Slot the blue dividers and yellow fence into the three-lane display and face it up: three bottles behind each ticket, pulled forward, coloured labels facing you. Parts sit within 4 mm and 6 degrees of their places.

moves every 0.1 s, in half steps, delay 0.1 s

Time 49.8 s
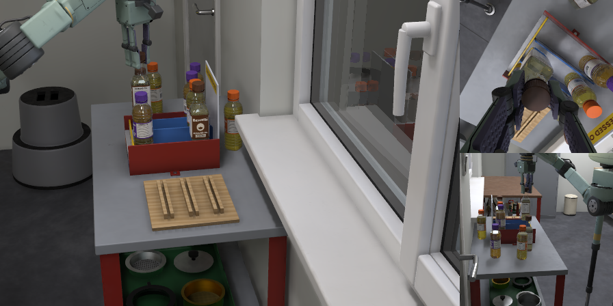C526 R447640669500600500570500571027e390616610

R494556498e496526486
R494554498e492524485
R494540498e493516490
R496526499
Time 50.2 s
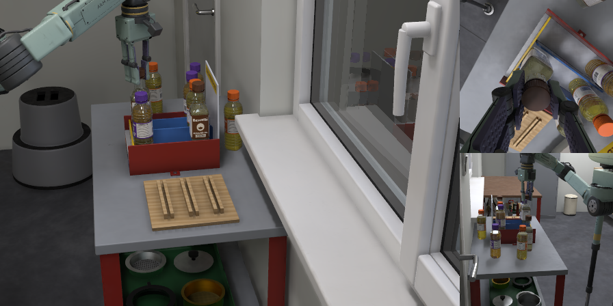C526 R446651669500600500570500571027e389622607

R498514499
R500506500
R500504500500500500512
hold
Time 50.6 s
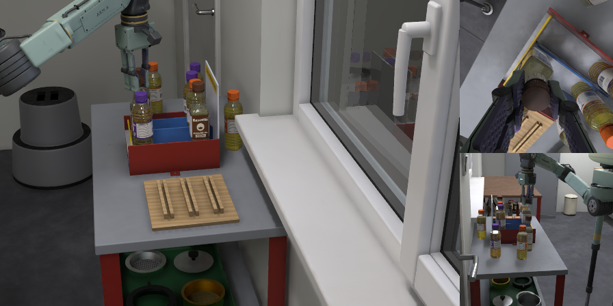C526 R446655669500600500570500571027e389624605

hold
hold
hold
hold
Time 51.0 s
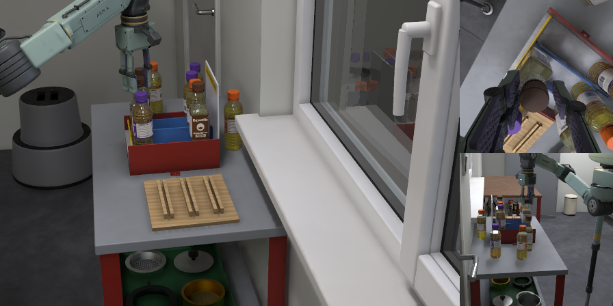C526 R446655669500600500570500571040e389624605

R500480500
R500462500
R500446500
R506446502500502500500e505468518
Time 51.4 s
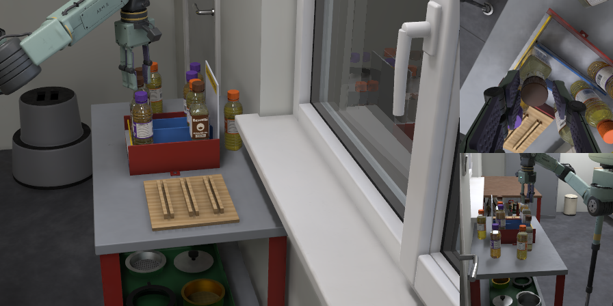C526 R446651669500600500570500571040e389622606

R526462505e515472521
R547486510e533484529
R581504514500502500500e555496539
R609510520e570500552
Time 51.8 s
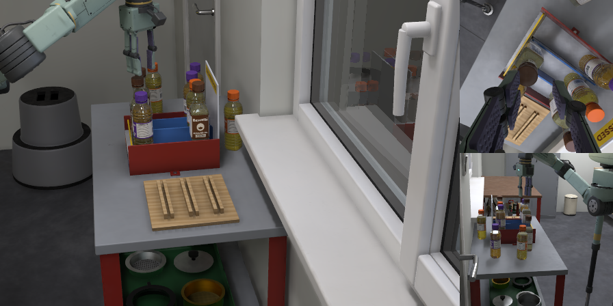C526 R451643670500600500571500571040e392617610

R620516523e576502560
R613522521e570506560
R585522515
R553514509499502498500
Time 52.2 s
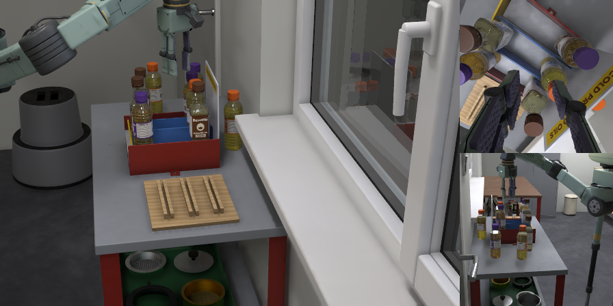C526 R473646674499600500571500570040e407618622

R526506504
hold
hold
hold
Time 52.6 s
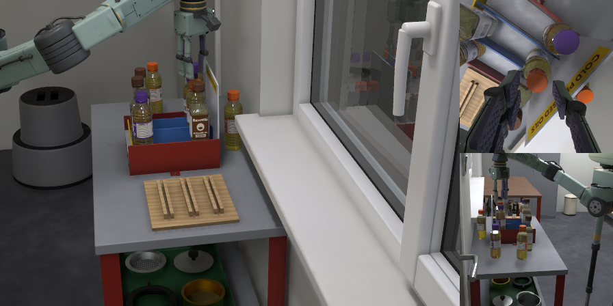C526 R480648675499600500572501570040e411619626

R500510500
R500520500
R500532500
R500534500e497514489
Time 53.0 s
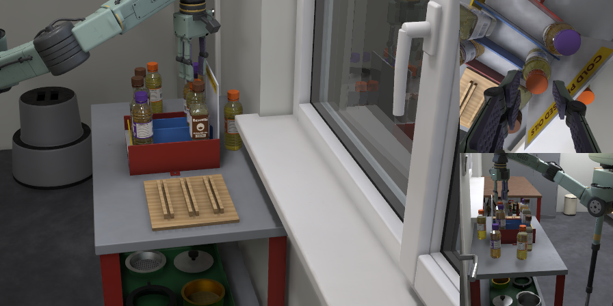C526 R480650675500600500572500570040e411620626

R500528500e497510491
R500518500500500500479e496506493
R500510500
hold
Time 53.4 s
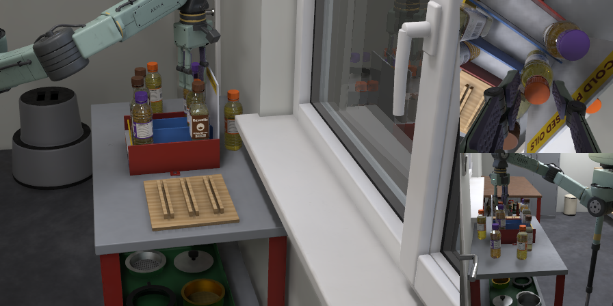C526 R480656675500600500572500570039e411623624

hold
hold
hold
hold
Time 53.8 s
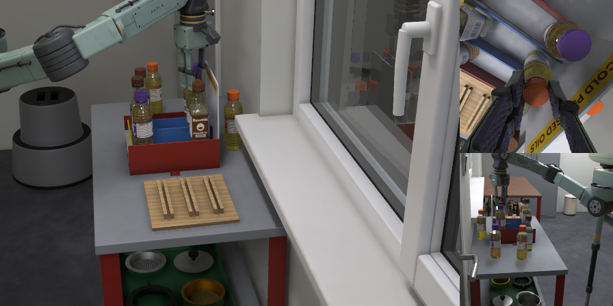C526 R480656675500600500572500570028e411623624

hold
R500496500
R500480500
R500460500500502500500
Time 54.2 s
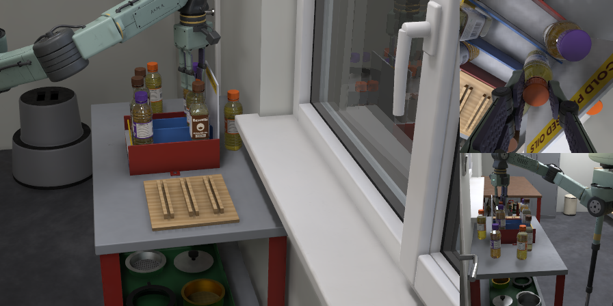C526 R480656675500600500572500570028e411623624

R499434502500514500500
R498422499500532500500e495452526
R490438499500562500500e487452517
R477468500500590500500e475462499
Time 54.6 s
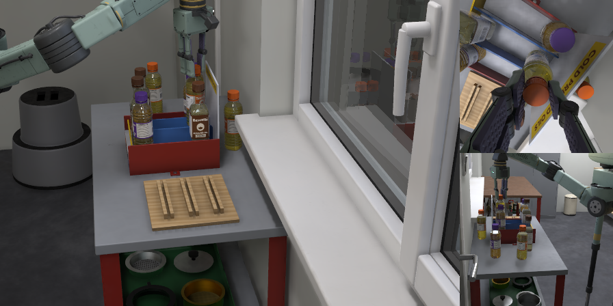C526 R480645675500600500579500562028e411617627

R460490501500606500500
R445496503500612500500e465490471
R431498515500612500500e474508467
R424498525502608501500e480516469
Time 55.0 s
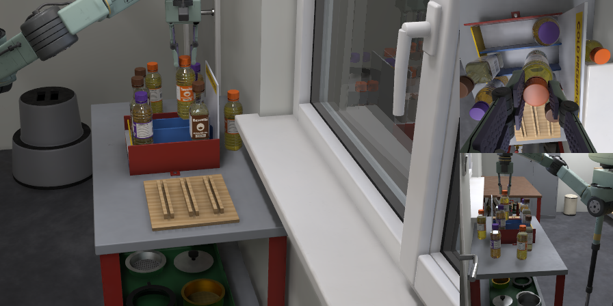C526 R473641675501600500600499497028e405611625

R423500536501606502500e486512477
R422500538501604502500e486508483
R426498532499606502500e487506486
R435498523501604502500e487506486
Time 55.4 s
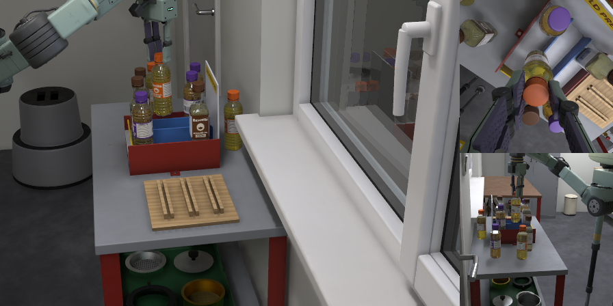C526 R457641682501600500570499428028e401613619

R449498512501590502500e491508487
R465500506501564502500e491504489
R480500503499536502500e493498496
hold
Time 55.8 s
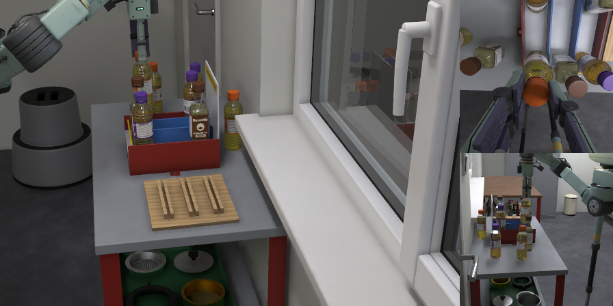C526 R446641685500600500516500401028e398614617

hold
hold
hold
R500500500
R500510500501502498500
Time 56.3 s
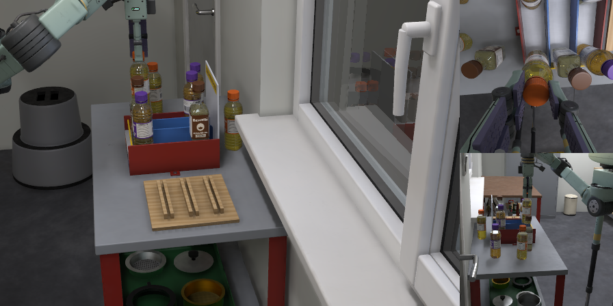C526 R445641685500600500509500400028e398614616

R498526499
R496544499500502500500
R496556499
R494554498500504500500e494522484
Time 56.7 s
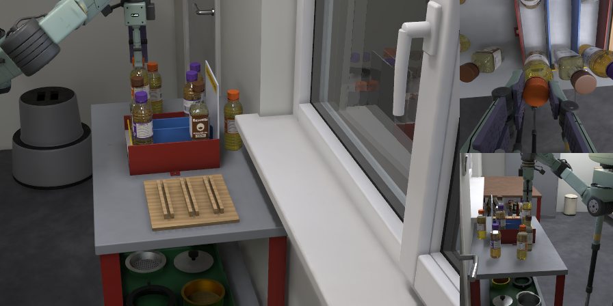C526 R445646685500600500508500400028e398616615

R494542498e493516488
R496526501e496510493
R498514501e499506496
R498506499
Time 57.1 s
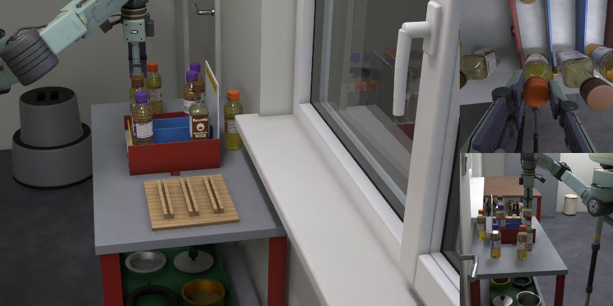C526 R444655685500600500506500400028e397620612

R499504498500500500511
R500502500
hold
hold
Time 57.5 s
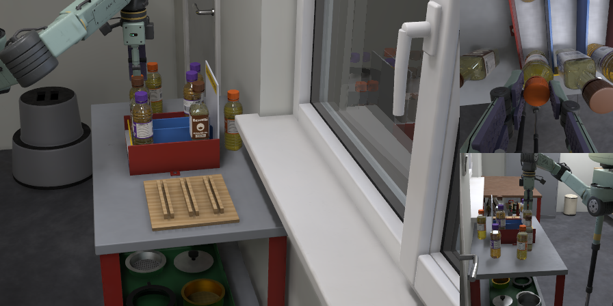C526 R444657685500600500506500400033e397621612

hold
hold
R500482500
R500464500
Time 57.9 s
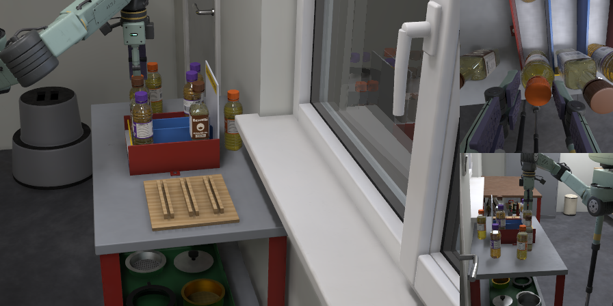C526 R444656685500600500506500400039e397621612

R501458504
R500468513500500500511
R503482540
R504494570e535474544
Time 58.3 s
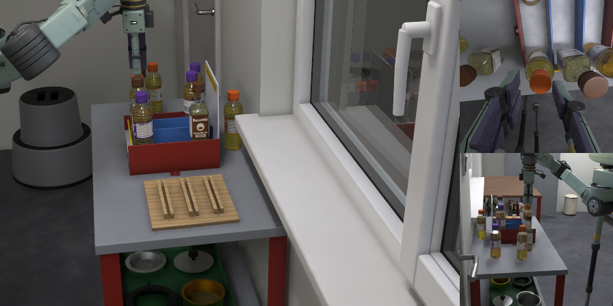C526 R444649687501600500506500400040e398618614

R507500602e550468565
R509502626e560466586
R509510638e573486599
R509520640502502501500e582512603
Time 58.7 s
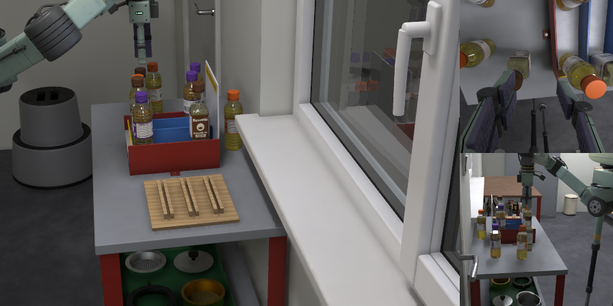C526 R445649709500600499506499400050e407612627

R508534629
R507544619
R506540585
R505526554
